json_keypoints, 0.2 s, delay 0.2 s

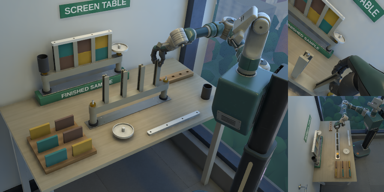R 537 -111 255, 4 -3 -100, 96 -26 5, 23, tips 15 28 124, 24 66 125, 6 66 125, -11 43 56, -22 42 51. Base. Camera -256 1100 1073, 47 -66 -58, -78 -62 7
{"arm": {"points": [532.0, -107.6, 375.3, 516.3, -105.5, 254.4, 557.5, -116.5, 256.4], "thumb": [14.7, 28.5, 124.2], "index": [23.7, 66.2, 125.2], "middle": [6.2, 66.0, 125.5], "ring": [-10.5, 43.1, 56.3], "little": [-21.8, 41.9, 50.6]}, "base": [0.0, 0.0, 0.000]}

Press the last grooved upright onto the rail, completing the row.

{"arm": {"points": [531.8, -106.5, 401.4, 512.6, -103.5, 280.4, 560.9, -116.4, 282.7], "thumb": [14.7, 23.1, 124.0], "index": [23.8, 72.5, 125.2], "middle": [6.2, 71.8, 125.0], "ring": [-10.6, 42.2, 57.7], "little": [-21.6, 41.4, 52.0]}}
